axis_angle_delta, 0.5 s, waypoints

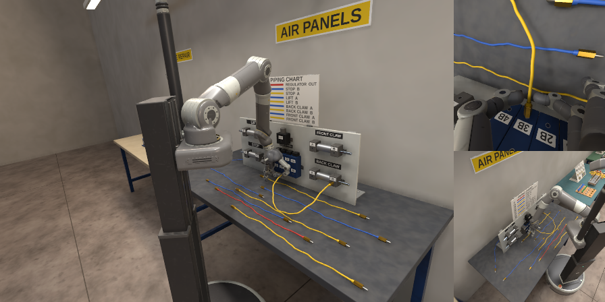R 427 396 82, 34 -16 -93, -61 71 -34, 16, tips 0 -22 159, 30 105 171, 0 17 160, -30 105 171. Base. Camera 197 -926 701, -5 95 -31, 99 2 -10

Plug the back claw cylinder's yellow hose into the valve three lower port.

position: -0.2 -0.1 -0.1; rotation: -0.68 0.03 -0.73 0.1; gripper: 1.5; thumb: 0.0 0.1 0.0; index: 0.0 1.9 -1.3; middle: 0.0 0.1 0.0; ring: 0.0 1.9 -1.4
base: 0.0 0.0 0.0
